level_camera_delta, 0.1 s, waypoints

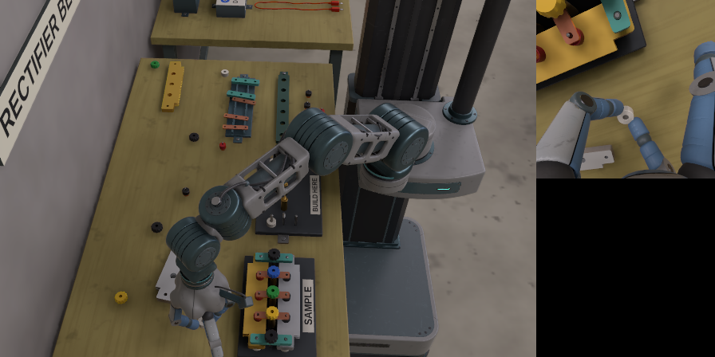R -118 1073 576, 0 100 0, -93 0 -37, 17, tips 0 -17 156, 113 0 147, 0 19 157, -113 0 148. Base. Camera 1122, 1 75 67, 100 -1 0

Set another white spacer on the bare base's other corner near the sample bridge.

R549454567500485500485t500507496i490500506m500486493r508500505 B500500500
